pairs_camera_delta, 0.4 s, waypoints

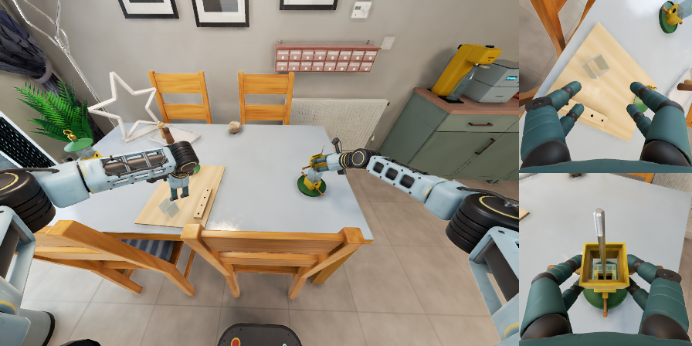R 274 -46 772, -32 -1 95, 90 -30 31, 51, tips 19 -34 131, 19 32 130, -19 32 131, -19 -35 131. L -322 53 653, -49 45 75, -43 -87 25, 65, tips 19 41 131, 19 -41 131, -19 -40 131, -19 40 131. Base. Head 2 45. Camera 686, 0 -71 -71

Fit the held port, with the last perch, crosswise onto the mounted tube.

R: position x=+1 y=+11 z=+11 rotation rx=+0.1 ry=+0.2 rz=+0.0 grip=-15 thumb thumb_x=+0 thumb_y=+22 thumb_z=-5 index index_x=+1 index_y=-33 index_z=-11 middle middle_x=+1 middle_y=-32 middle_z=-10 ring ring_x=+1 ring_y=+34 ring_z=-11 | L: position x=-21 y=+22 z=+11 rotation rx=-13.5 ry=+7.3 rz=+28.3 grip=+1 thumb thumb_x=+0 thumb_y=+0 thumb_z=+0 index index_x=+0 index_y=+0 index_z=+0 middle middle_x=+0 middle_y=+0 middle_z=+0 ring ring_x=+0 ring_y=+0 ring_z=+0 | base forward=+0 left=+0 turn_left=+0.0 | head pan=+0.1 tilt=+0.0
